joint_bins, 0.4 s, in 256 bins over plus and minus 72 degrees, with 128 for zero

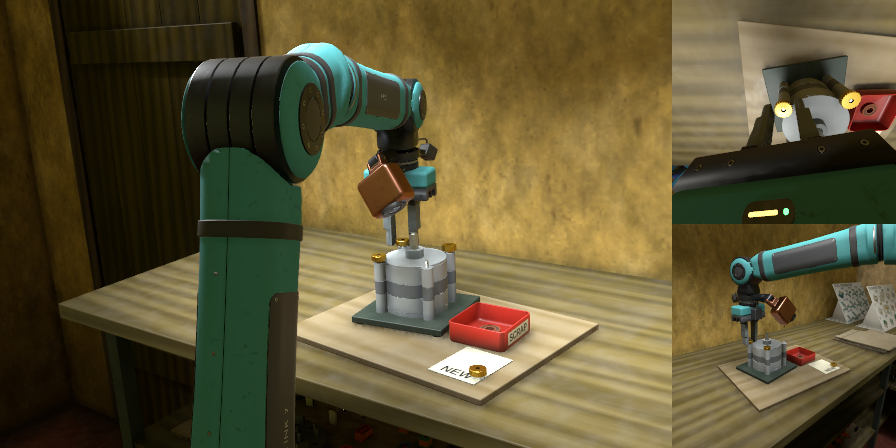R joints -14 12 89 0 79 -171, 760 180 125, 0 1 -100, 9 -100 -1, 29. Camera -375 -445 509, 80 54 -26, 54 -84 -7

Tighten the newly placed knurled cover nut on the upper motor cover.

128 128 128 128 128 135 1
